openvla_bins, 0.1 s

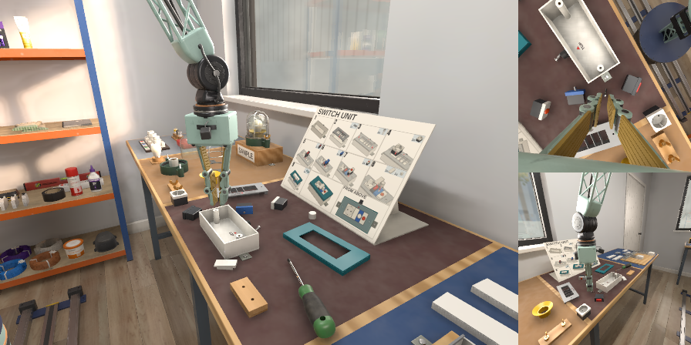R -118 69 853, 3 94 34, -98 -4 21, 16. Base. Camera 390, -3 -94 -33

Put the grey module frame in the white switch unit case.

131 116 131 125 103 119 81 128 128 128
